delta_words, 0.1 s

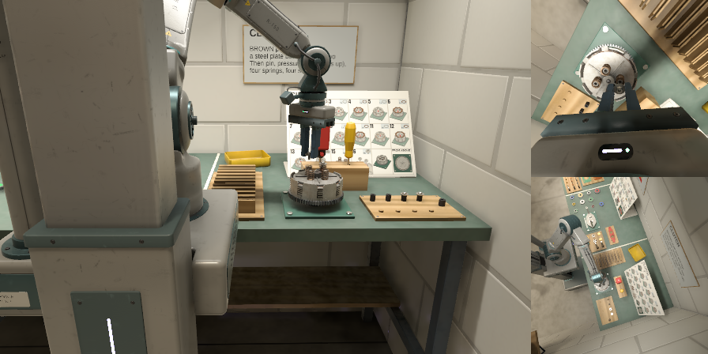R 115 234 929, 0 100 0, -72 0 69, 19. Base. Camera 1155, 0 31 95, 100 -1 0

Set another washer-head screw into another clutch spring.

R down 4 close 19 B500500500
